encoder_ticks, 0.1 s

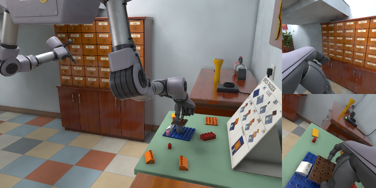R joints -23 18 103 10 -42 13, 351 -369 65, 1 2 -100, 100 -9 0, 34, tips 15 13 115, 24 80 116, 5 45 63, -12 43 56, -28 40 51. L joints -9 24 110 -22 -48 92, 511 437 294, 66 -9 -75, -46 -83 -30, 96, tips 15 12 123, 26 -105 124, 5 -106 125, -16 -106 122, -40 -102 103. Torso joints 650. Base. Camera -622 -661 496, 85 44 -29, 46 -89 -1
1788,2251,3215,2162,1566,2196,34,15,13,115,24,80,116,5,45,63,-12,43,56,-28,40,51,1940,2319,3294,1797,1503,3089,96,15,12,123,26,-105,124,5,-106,125,-16,-106,122,-40,-102,103,650,0,0,2048

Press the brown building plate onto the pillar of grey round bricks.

1795,2256,3199,2185,1571,2194,19,15,19,114,24,74,114,5,45,63,-12,43,56,-27,40,52,1940,2320,3294,1798,1503,3090,96,15,12,123,26,-105,124,5,-106,125,-16,-106,122,-40,-102,103,650,0,0,2048
